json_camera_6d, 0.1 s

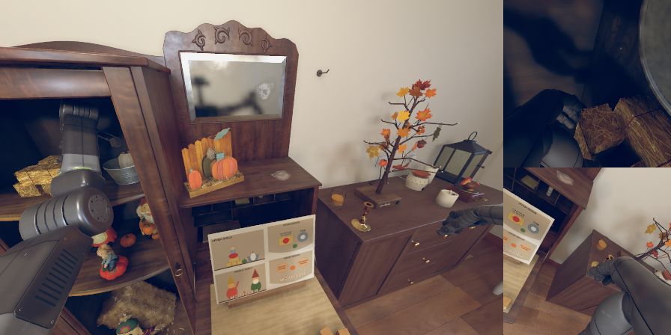R 419 161 306, 0 90 44, -7 -44 89, 96, tips 15 -12 123, 21 106 124, 4 106 125, -13 107 122, -28 104 102. L -617 -26 563, -64 76 4, 34 34 -88, 59, tips 15 -10 124, 21 -84 125, 4 -84 125, -12 -85 121, -28 -86 110. Base. Camera 768, 0 -89 -45
{"right": {"position": [0.419, 0.161, 0.306], "rotation": [-0.998, 0.028, -0.061, -0.067, -0.444, 0.894], "gripper": 0.096, "thumb": [0.015, -0.012, 0.123], "index": [0.021, 0.106, 0.124], "middle": [0.004, 0.106, 0.125], "ring": [-0.013, 0.107, 0.122], "little": [-0.028, 0.104, 0.102]}, "left": {"position": [-0.617, -0.026, 0.563], "rotation": [0.684, 0.550, 0.480, 0.344, 0.337, -0.877], "gripper": 0.059, "thumb": [0.015, -0.010, 0.124], "index": [0.021, -0.084, 0.125], "middle": [0.004, -0.084, 0.125], "ring": [-0.012, -0.085, 0.121], "little": [-0.028, -0.086, 0.110]}, "base": [0.000, 0.000, 0.000]}

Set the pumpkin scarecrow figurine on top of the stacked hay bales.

{"right": {"position": [0.419, 0.161, 0.306], "rotation": [-0.998, 0.027, -0.061, -0.067, -0.444, 0.893], "gripper": 0.096, "thumb": [0.015, -0.012, 0.123], "index": [0.021, 0.106, 0.124], "middle": [0.004, 0.106, 0.125], "ring": [-0.013, 0.107, 0.122], "little": [-0.028, 0.104, 0.102]}, "left": {"position": [-0.617, -0.028, 0.562], "rotation": [0.684, 0.550, 0.480, 0.344, 0.337, -0.876], "gripper": 0.059, "thumb": [0.015, -0.010, 0.124], "index": [0.021, -0.084, 0.125], "middle": [0.004, -0.085, 0.125], "ring": [-0.012, -0.085, 0.121], "little": [-0.028, -0.086, 0.110]}, "base": [0.000, 0.000, 0.000]}
